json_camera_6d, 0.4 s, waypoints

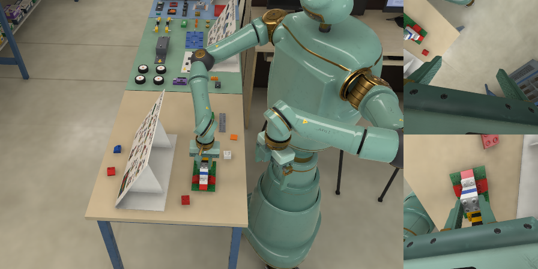R 10 122 1457, -2 71 70, -100 -5 3, 31. L 200 108 1088, -1 72 70, 47 62 -63, 110. Base. Camera 1213, 0 -71 -70
{"right": {"position": [0.010, 0.122, 1.457], "rotation": [-0.059, 0.702, -0.710, -0.998, -0.052, 0.031], "gripper": 0.031}, "left": {"position": [0.200, 0.108, 1.088], "rotation": [0.881, -0.326, 0.343, 0.473, 0.617, -0.629], "gripper": 0.110}, "base": [0.000, 0.000, 0.000]}

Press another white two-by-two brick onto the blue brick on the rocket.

{"right": {"position": [0.009, 0.118, 1.454], "rotation": [-0.059, 0.703, -0.709, -0.998, -0.052, 0.032], "gripper": 0.020}, "left": {"position": [0.201, 0.108, 1.088], "rotation": [0.881, -0.326, 0.343, 0.473, 0.617, -0.629], "gripper": 0.110}, "base": [0.000, 0.000, 0.000]}
